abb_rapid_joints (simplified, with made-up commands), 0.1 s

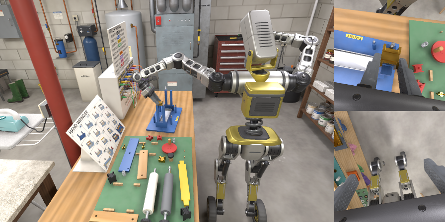R joints 123 27 -94 96 -60 98 -110, 395 -80 361, 0 0 -100, 0 -100 0, 110. L joints 111 44 96 76 49 107 146, 113 575 212, -9 -61 -78, -99 14 0, 29. Torso joints 422. Base. Camera -1063 387 833, 86 10 -50, 9 -100 -4
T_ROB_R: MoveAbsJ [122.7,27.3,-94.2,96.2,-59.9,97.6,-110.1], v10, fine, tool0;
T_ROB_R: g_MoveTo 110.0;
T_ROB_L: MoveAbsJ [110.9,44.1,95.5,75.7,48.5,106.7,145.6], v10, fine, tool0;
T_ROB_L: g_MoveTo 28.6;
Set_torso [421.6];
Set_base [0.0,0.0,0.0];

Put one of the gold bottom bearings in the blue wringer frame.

T_ROB_L: MoveAbsJ [110.4,44.5,96.4,75.3,48.9,106.5,146.1], v40, fine, tool0;
T_ROB_L: g_MoveTo 17.1;
Set_base [-0.1,0.0,0.0];
